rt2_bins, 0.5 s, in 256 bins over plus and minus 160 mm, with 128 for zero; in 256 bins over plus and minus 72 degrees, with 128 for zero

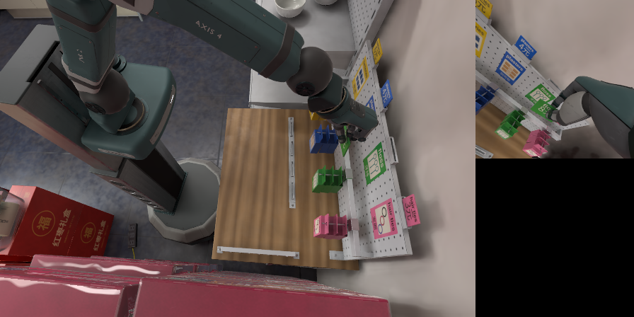R 660 -2 461, 5 -8 -100, 99 9 5, 0, tips 15 41 124, 17 55 125, 7 45 64. Base. Camera 512 -317 981, -16 38 -91, 97 22 -7

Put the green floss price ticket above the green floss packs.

0 206 137 152 129 127 128 254 128 128 128 128 128 128 128 128 128 128 128 128
